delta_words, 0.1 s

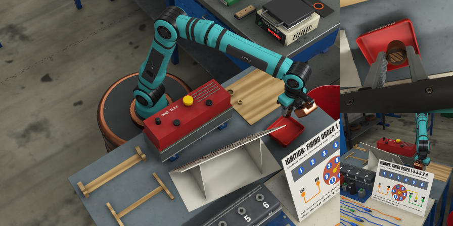R 388 1440 1021, 0 100 0, 81 0 58, 32. Camera 1553, -6 81 58, 100 7 0

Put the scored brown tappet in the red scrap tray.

R right 7 down 26 near 27 tipaway 0 close 31
